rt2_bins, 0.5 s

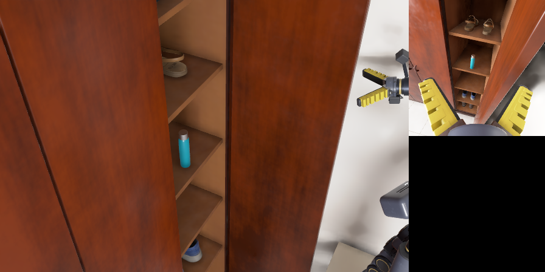R 195 -159 750, 96 16 -23, 17 -98 3, 88. Camera 36 878 1442, 39 -65 -66, -87 -50 -2

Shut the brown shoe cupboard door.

0 138 114 128 132 120 128 2
